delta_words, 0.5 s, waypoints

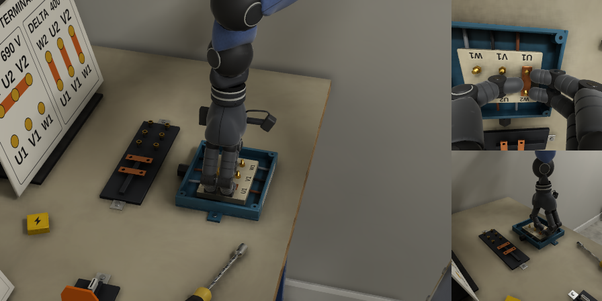R 13 890 1070, -2 99 -10, -25 -10 -96, 8, tips 0 -16 158, 15 14 161, -15 14 160. Base. Camera 1718, 1 60 80, 100 -2 0

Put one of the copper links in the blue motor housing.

R left 13 up 9 away 2 tipaway 6 tipright 2 open 2t500498500i500502500m500502500 B500500500
